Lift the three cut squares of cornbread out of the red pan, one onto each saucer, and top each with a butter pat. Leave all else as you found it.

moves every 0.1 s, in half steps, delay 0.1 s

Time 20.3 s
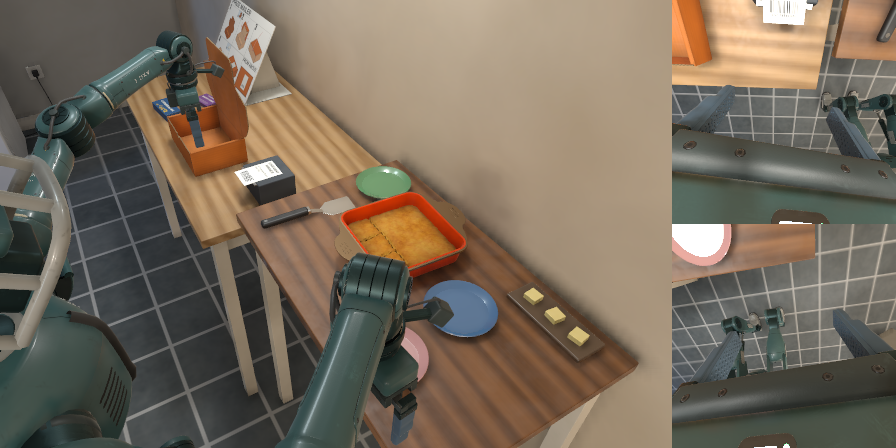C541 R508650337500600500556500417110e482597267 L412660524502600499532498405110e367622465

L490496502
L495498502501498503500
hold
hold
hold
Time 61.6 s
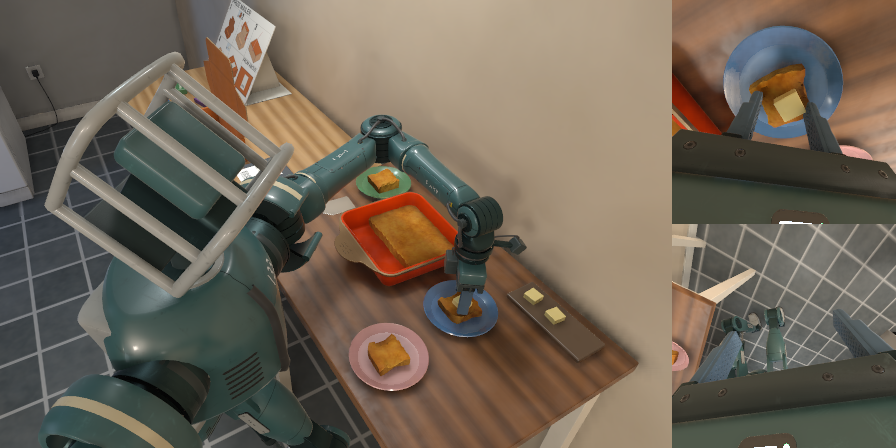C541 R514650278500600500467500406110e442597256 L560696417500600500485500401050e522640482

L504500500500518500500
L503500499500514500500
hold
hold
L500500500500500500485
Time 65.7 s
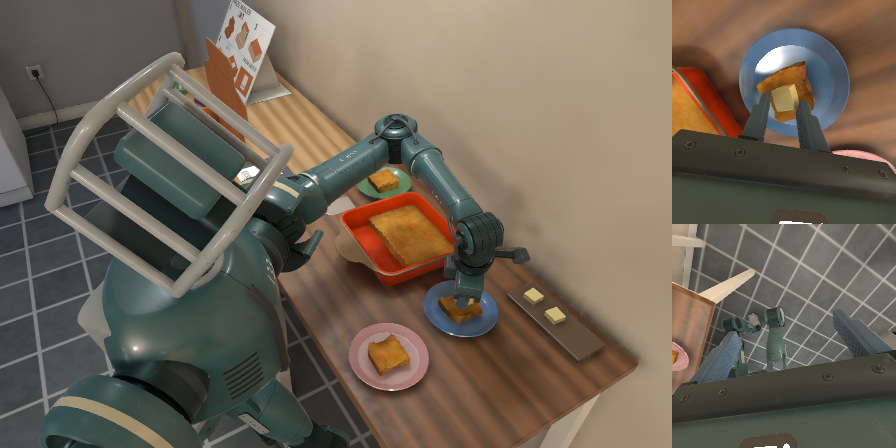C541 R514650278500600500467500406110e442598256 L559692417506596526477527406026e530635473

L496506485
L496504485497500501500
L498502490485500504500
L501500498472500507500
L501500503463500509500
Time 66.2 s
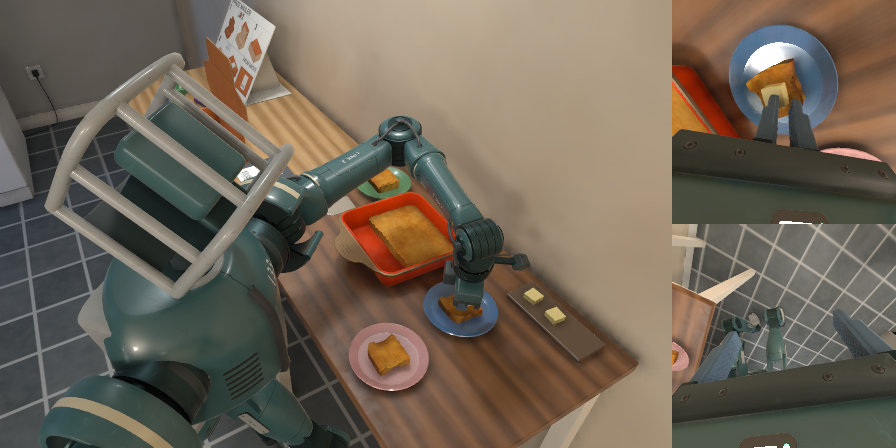C541 R514650278500600500467500406110e442598256 L559693414504598517477518404014e529636475

L500498500463500509500
L500498500463500509500
L500498500463502509500
L501498503463500509500
L501496503463500509500
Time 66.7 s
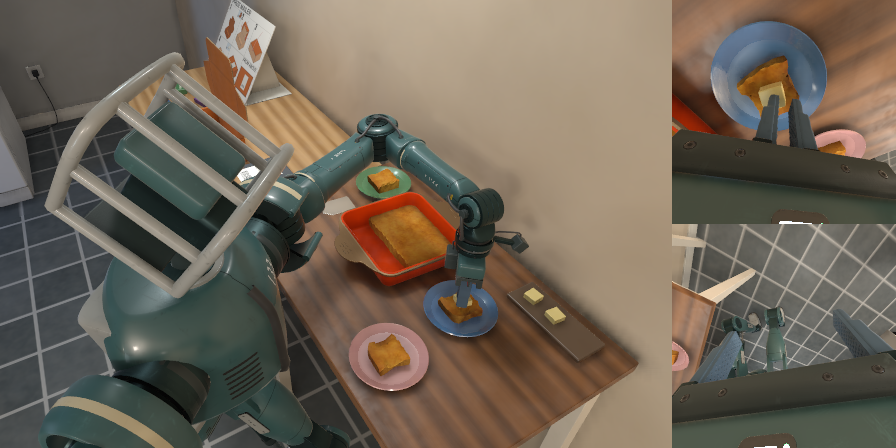C541 R514650278500600500467500406110e442598256 L559693414496598483476482404014e518641486

L499496502463500509500
L500496500465500508509
L499498497478500505500
L500496496495500502513
L500494500514500498500
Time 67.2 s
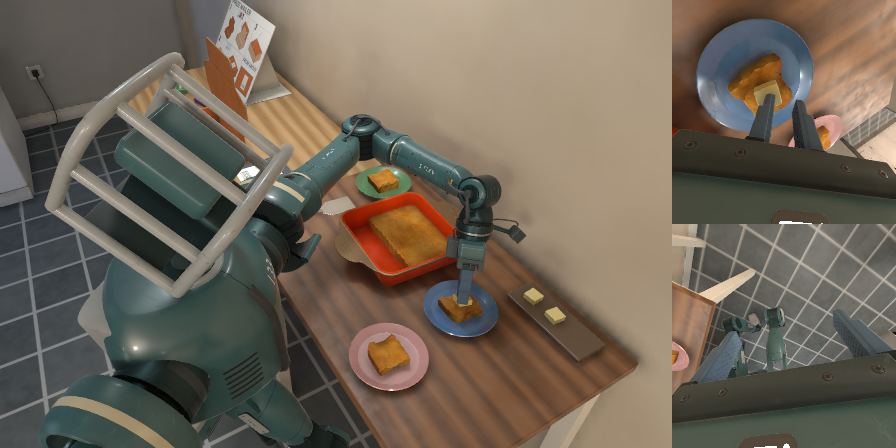C541 R514650278500600500467500406110e442598256 L559691414490591461478459411030e512643490

L502492505529500494508
L502494510537500491500
L504496511538500489508e532478473
L504498511537500491500
L504500511535500492500
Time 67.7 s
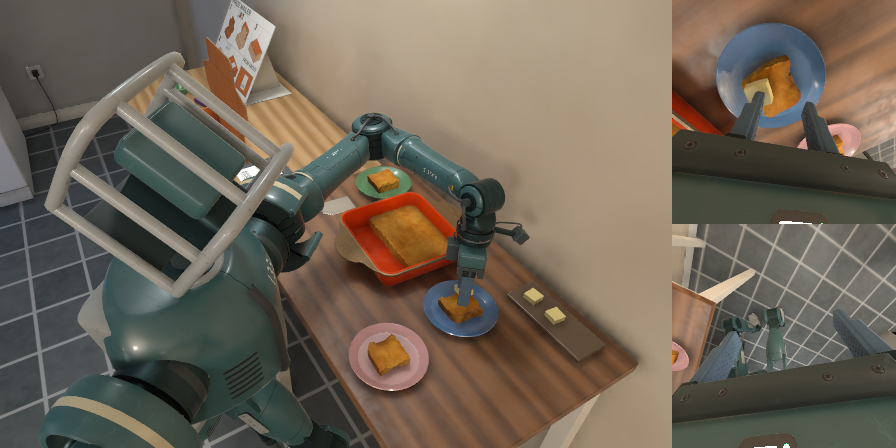C541 R514650278500600500467500406110e442597256 L560690416498599490476490403046e520639485

L503502508522500495500
L501500503
hold
hold
L491504472
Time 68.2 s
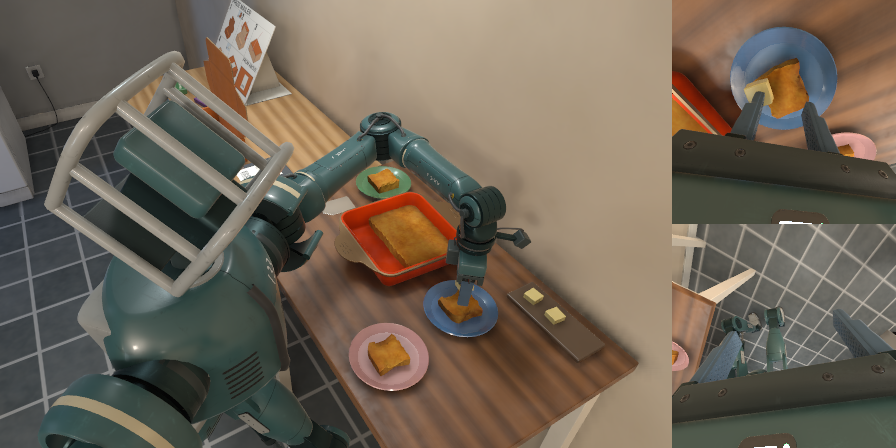C541 R514650278500600500467500406110e442597256 L560690417500600500476500403046e522638482

L484508449501500503500
L488510459504500511500
L496510485505500522500
L500508500505500531500
L500504500508500535500
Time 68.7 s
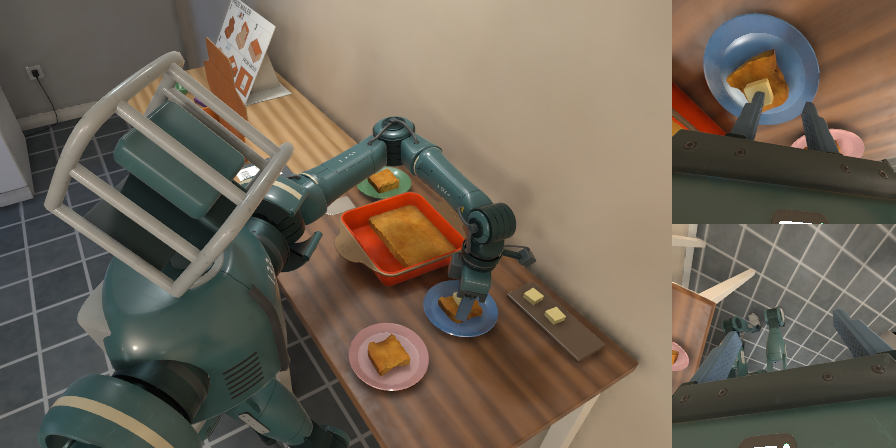C541 R514650278500600500467500406110e442597256 L558693410486599503476500403046e530638474

L500500500510500536500
L501500498509500537500e528494460
L503500499507500536500
L503498499508500535500
L500498500505500522500
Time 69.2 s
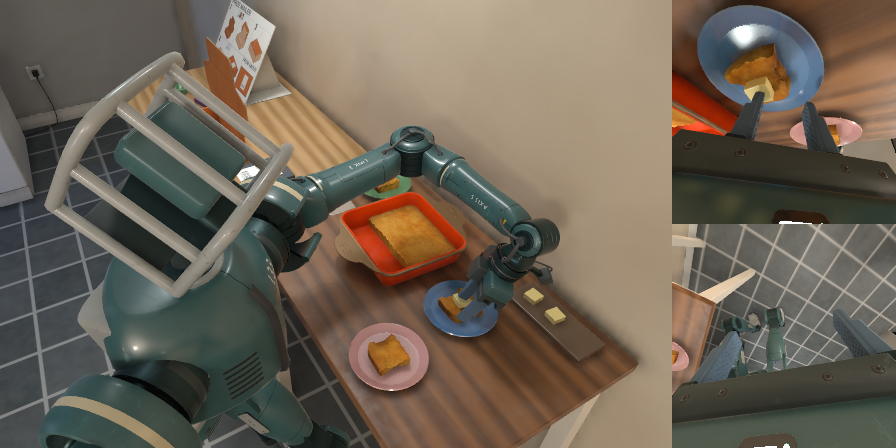C541 R514650278500600500467500406110e442597256 L558692410454588511476500403046e537638463

hold
hold
hold
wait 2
L500498500
L499492502
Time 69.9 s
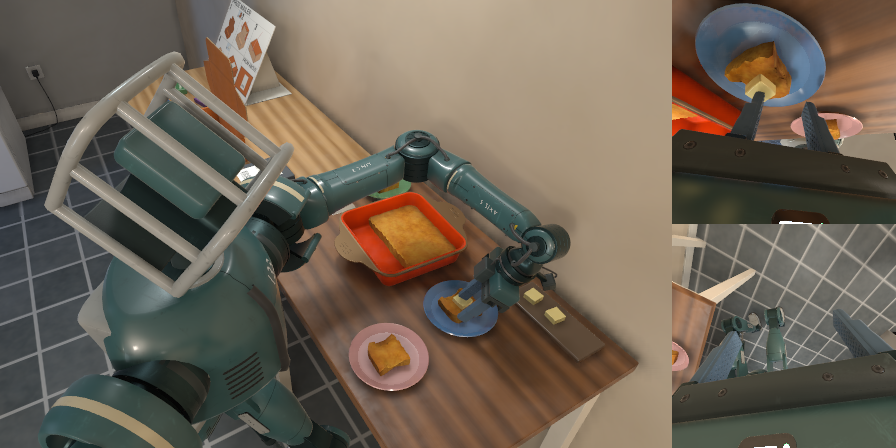C541 R514650278500600500467500406110e442597256 L558692410451587512476500403046e538638462

L499482502
L500476500
L500484500
hold
L500500500
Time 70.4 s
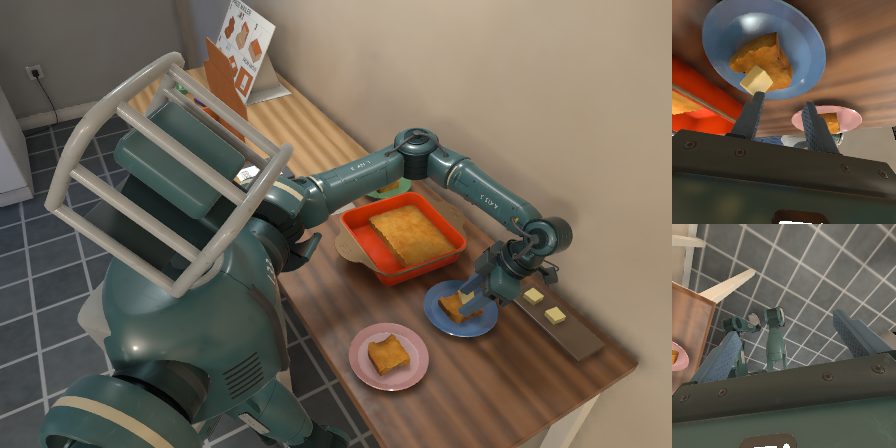C541 R514650278500600500467500406110e442597256 L558688410451587512476500403046e538637463

hold
hold
hold
hold
hold
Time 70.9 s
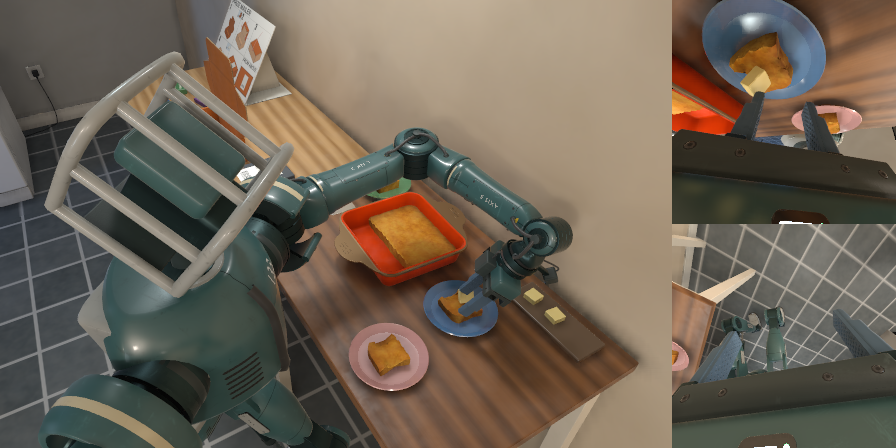C541 R514650278500600500467500406110e442597256 L558688410451587512476500403046e538637463

hold
hold
hold
hold
hold
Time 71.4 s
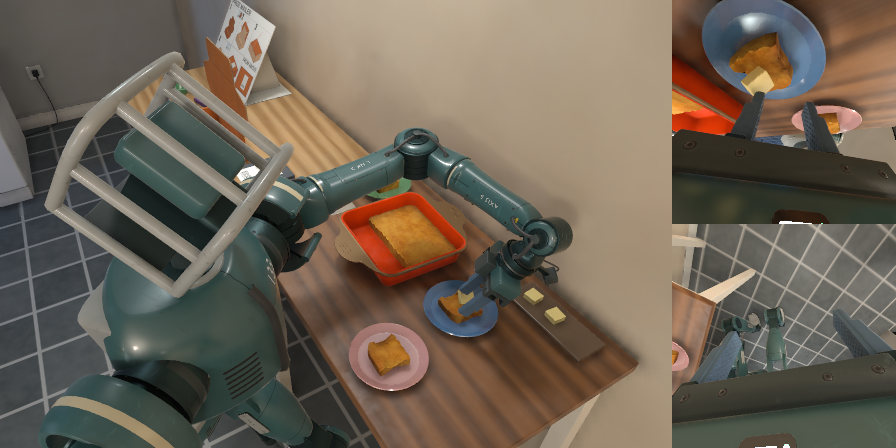C541 R514650278500600500467500406110e442597256 L558688410451587512476500403046e538637463

hold
hold
hold
hold
hold
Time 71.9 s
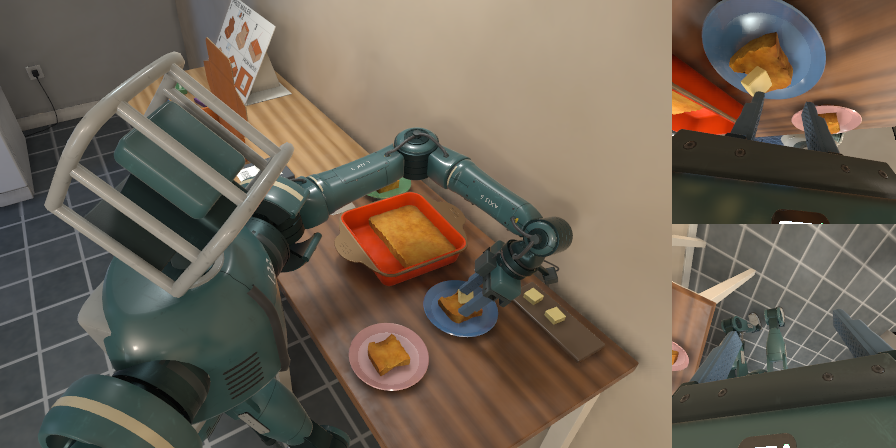C541 R514650278500600500467500406110e442597256 L558688410451587512476500403046e538637463

hold
hold
hold
hold
hold
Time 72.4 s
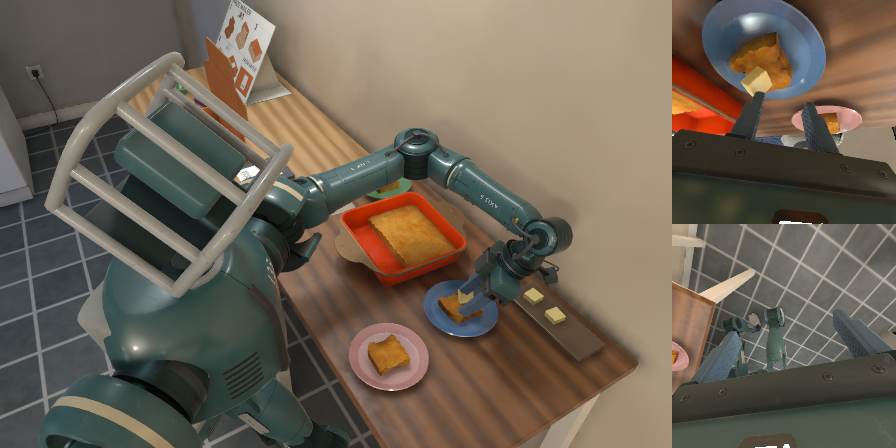C541 R514650278500600500467500406110e442597256 L558688410451587512476500403046e538637463

hold
hold
hold
L499504488496500485500
L497510479494500471500
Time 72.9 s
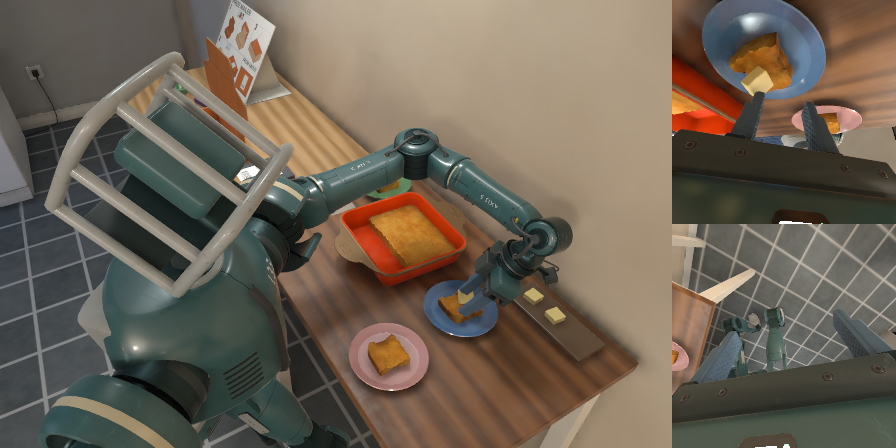C541 R514650278500600500467500406110e442597256 L558689410452587511476500403046e538637463

L498512486493500464500
L498514499491500463500
L498512508491500463500
L497510512491500463500
L497508512491500467500
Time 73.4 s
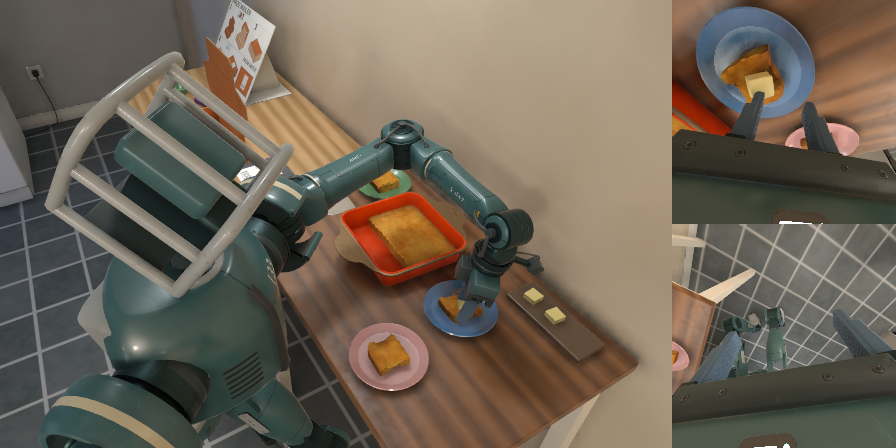C541 R514650278500600500467500406110e442597256 L557692409487599504476500403046e530637474

L498510510495500473500
L499510506509500480500
L501510503526500488500
L502508501535500492500e536482455
L500508500536500493500e537478449
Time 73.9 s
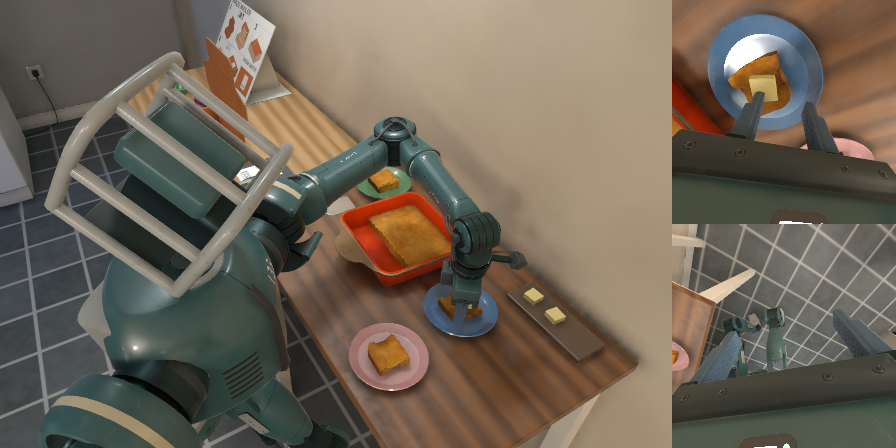C541 R514650278500600500467500406110e442597256 L557694410504599516477517404046e531636473

L499506502535500492500
L501506503535500492500
L501506503535500492500
L499508502532500493500e527484442
L500504500520500494500
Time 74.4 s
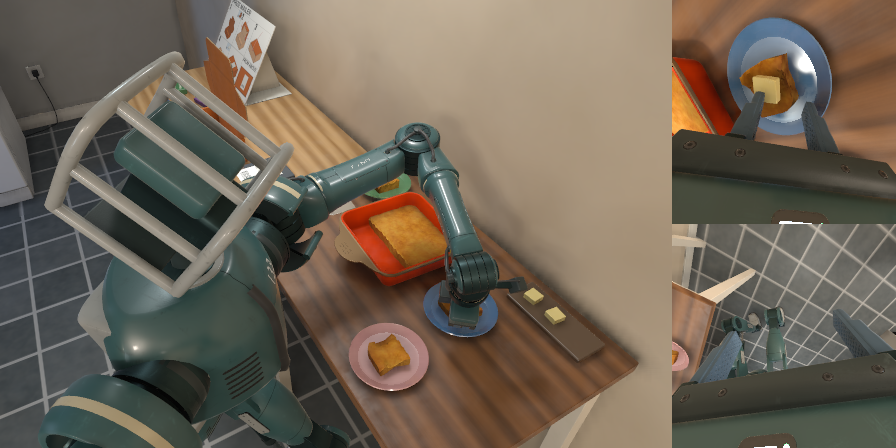C541 R514650278500600500467500406110e442597256 L557696411511588546479547414046e539632459

hold
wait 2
L500500500
hold
hold
L500494500
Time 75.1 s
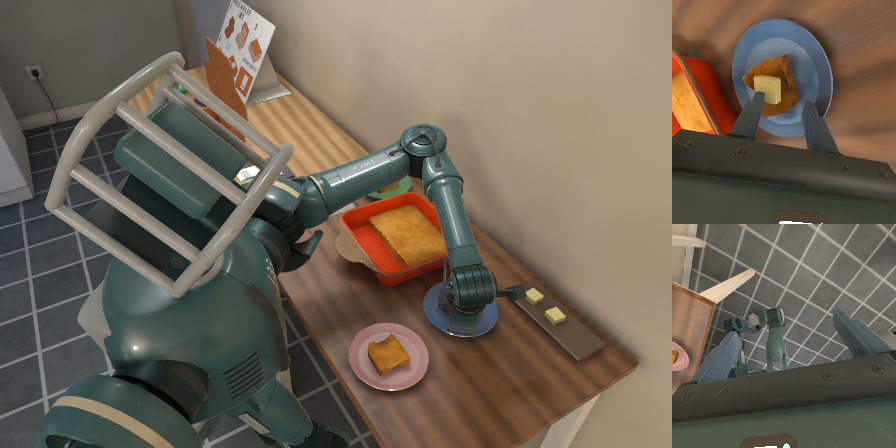C541 R514650278500600500467500406110e442597256 L557696411512587548480550416046e540632457

L500488500497500501500e495482502
L500482500487500505500e484474519
L499478497474500508500e475486544
L499476497465500508500e468500558
L499476497465500508500
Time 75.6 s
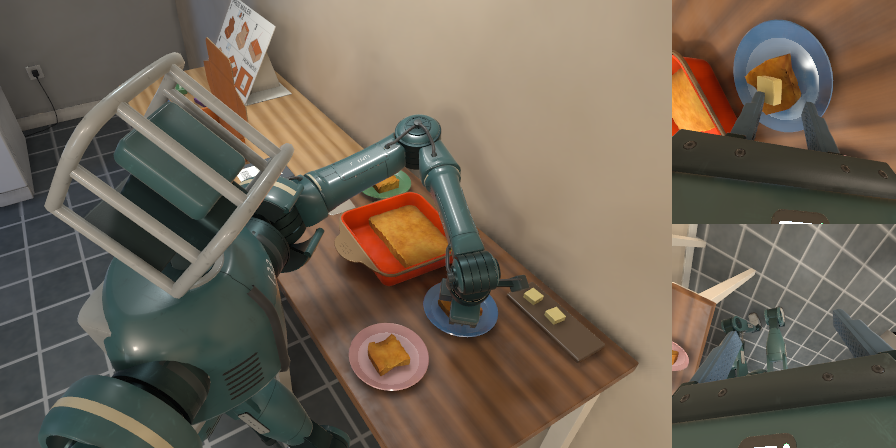C541 R514650278500600500467500406110e442597256 L557693410509591540478541411046e537628461

L501478498465500508500
L501480498465500508500
L500484500465500508500
L500486500468500507500
L500492500480500504500
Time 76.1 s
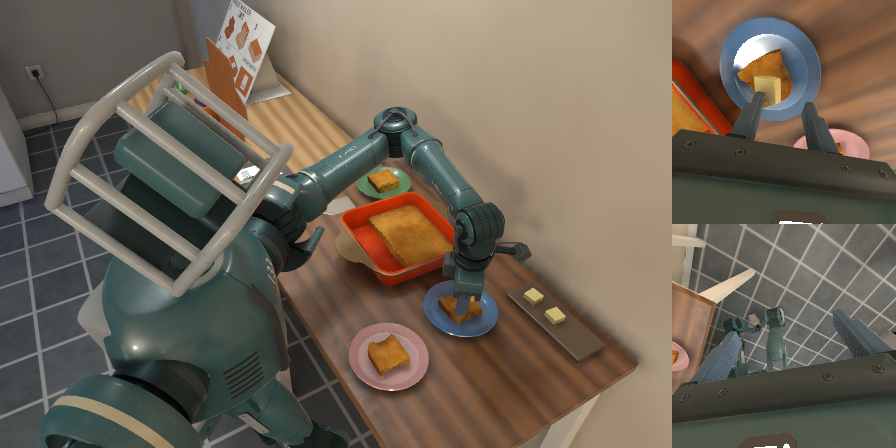C541 R514650278500600500467500406110e442597256 L557687410501600506476506403046e526632477

hold
L500500500
L500500500500500500500
hold
L499502502
L495514506
L490526511
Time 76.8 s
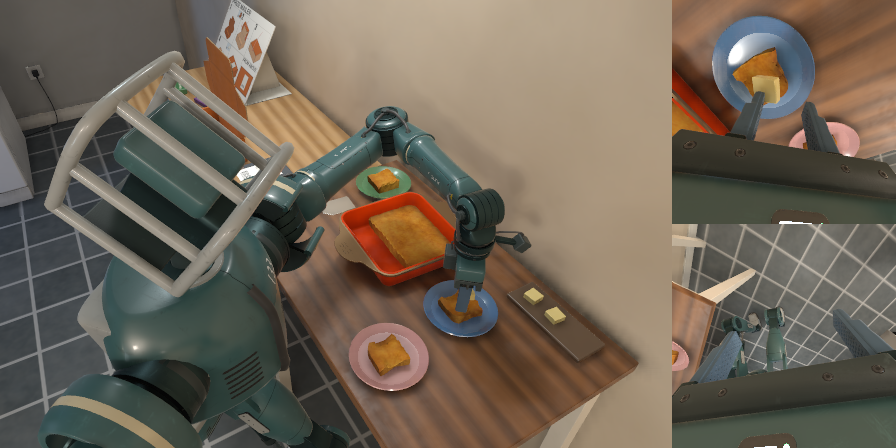C541 R514650278500600500467500406110e442597256 L557686410500600500476500403046e525634479

L493530510
L498528504
L500522500
L500512500497500501500
L500502500486500507500
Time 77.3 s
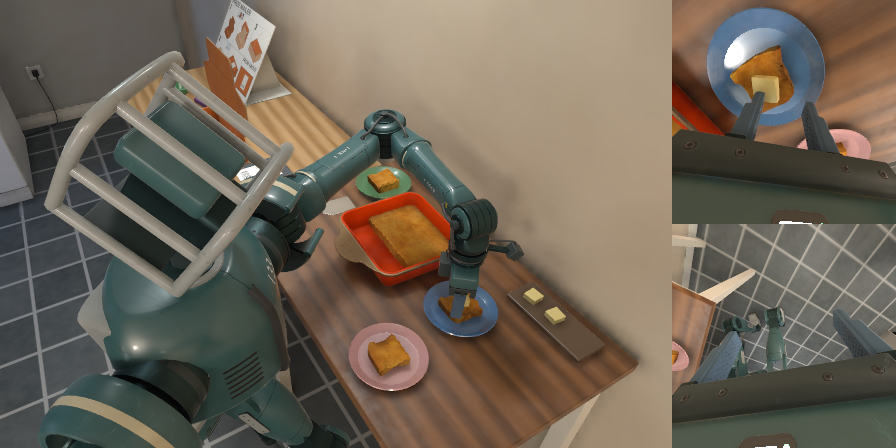C541 R514650278500600500467500406110e442597256 L556693412500600500476500403046e524636480

L502494501474500512500
L501492503468500516500
L501492503466498515500
L501492503466498515500
L501492503466498515500
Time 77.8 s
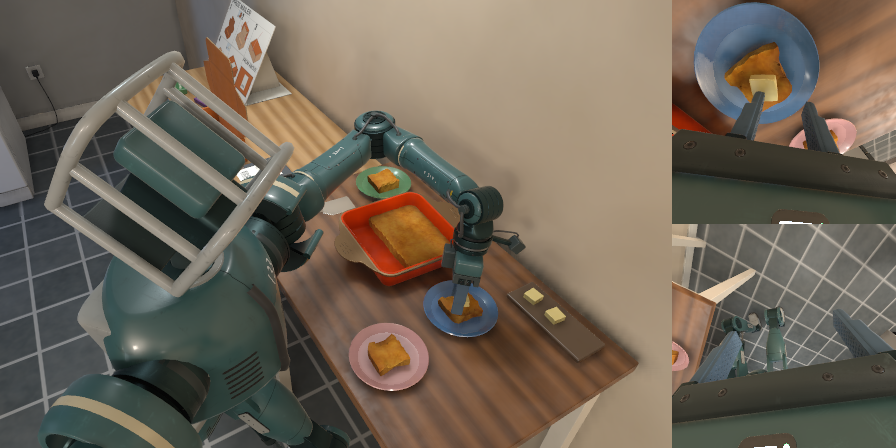C541 R514650278500600500467500406110e442597256 L556692412489596475478474406046e517640487

L503492504466498515500
L503492504466496515500
L503490504467496513500
L503492504468496512500
L503496504481498509500
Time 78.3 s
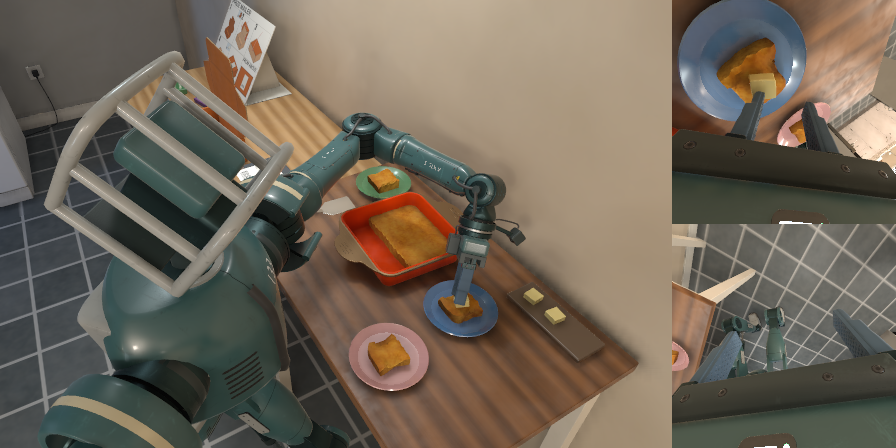C541 R514650278500600500467500406110e442597256 L556689413478582448486444418046e511643491

hold
hold
L500500500500500500500
hold
hold
L500482500
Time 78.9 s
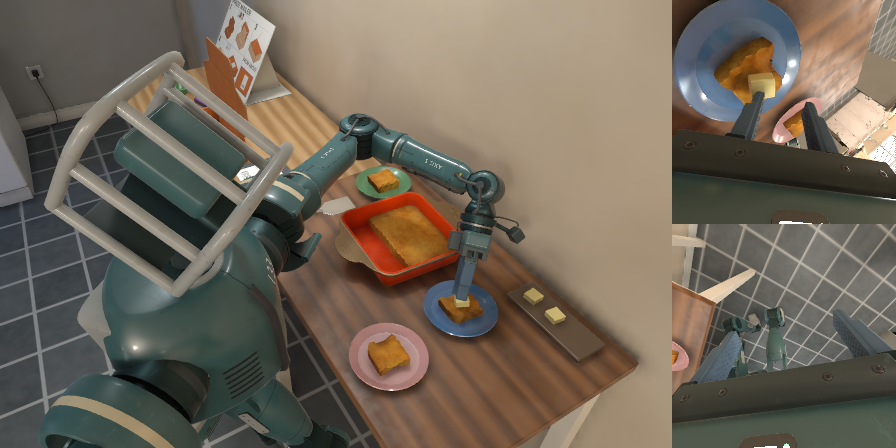C541 R514650278500600500467500406110e442597256 L557689413476578443488439422046e511643491

L500466500
L500472500
L500488500
hold
hold
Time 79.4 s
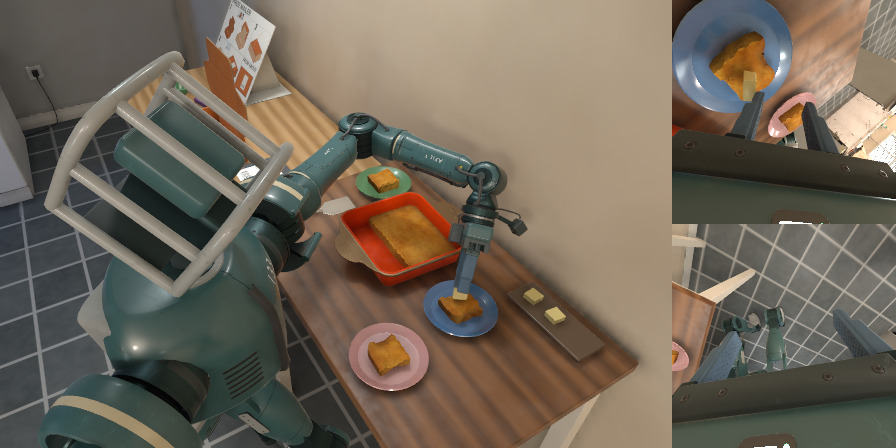C541 R514650278500600500467500406110e442597256 L557684413476578443489439422046e511643491

hold
hold
hold
hold
hold
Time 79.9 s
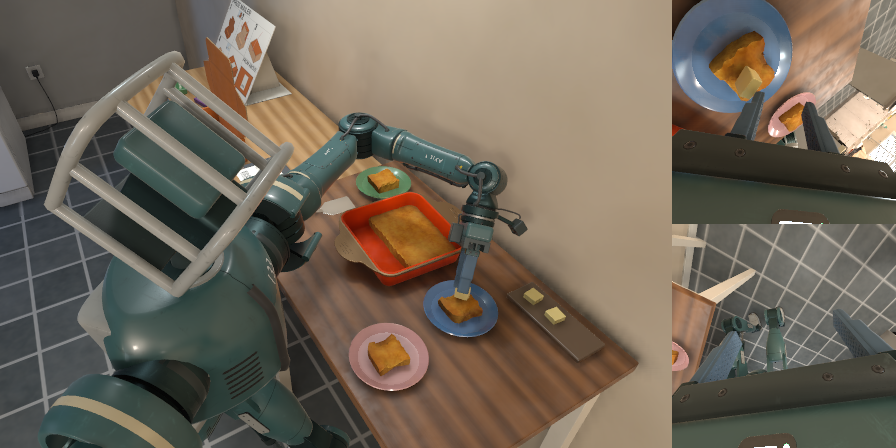C541 R514650278500600500467500406110e442597256 L557684413476578443488439422046e511643491

hold
hold
hold
hold
hold
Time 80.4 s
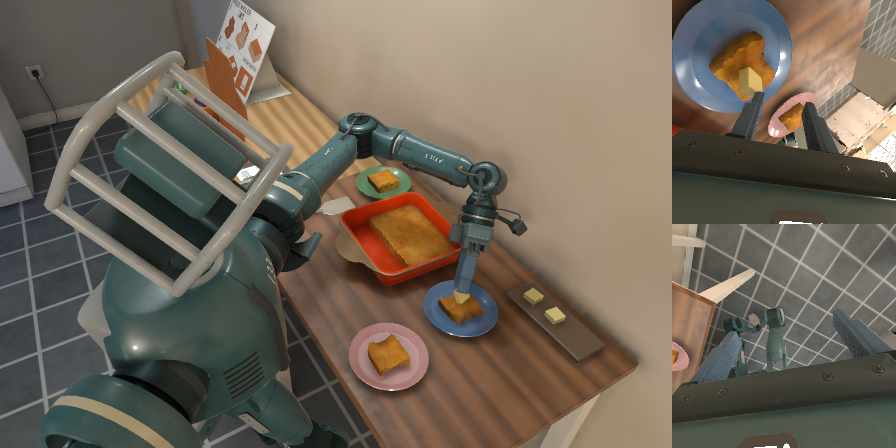C541 R514650278500600500467500406110e442597256 L557684413476578443488439422046e511643491

L502500490511502496500
L504502482520502490500
L504504478526502488500
L504506482527502489500
L501508489527502489500
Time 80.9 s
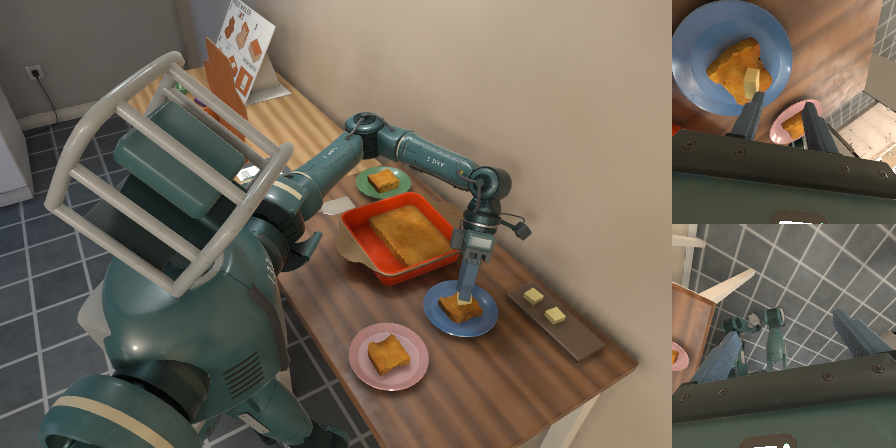C541 R514650278500600500467500406110e442597256 L557685409481589457483454413046e516641488

L494512499525502489500
L490514507525502489500e508486493
L490514511527502489500
L490518513530502488500
L488524512530502488500
